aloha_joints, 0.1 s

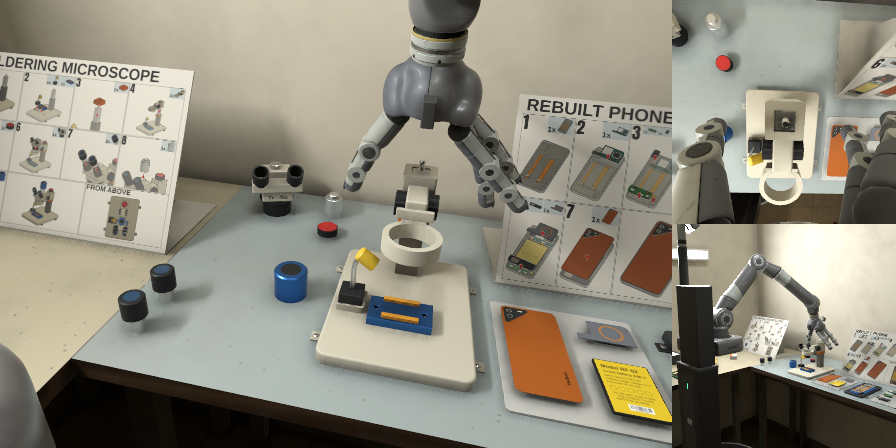R joints 2 36 -33 101 25 48 25, 613 -258 169, 23 -2 -97, -4 -100 2, 152, tips 0 -91 177, 30 122 159, 0 90 178, -30 124 157. Torso joints 760. Base. Camera 33 -235 407, 87 13 -47, 18 -98 5
[0.031, 0.621, -0.576, 1.769, 0.430, 0.830, 0.434, 1.00, 0.000, -0.091, 0.177, 0.030, 0.122, 0.159, 0.000, 0.090, 0.178, -0.030, 0.124, 0.157, 0.760, 0.000, 0.000, 0.000]

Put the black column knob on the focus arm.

[0.013, 0.617, -0.588, 1.728, 0.383, 0.879, 0.443, 0.90, 0.000, -0.080, 0.176, 0.030, 0.124, 0.157, 0.000, 0.078, 0.178, -0.030, 0.125, 0.157, 0.760, 0.000, 0.000, 0.000]
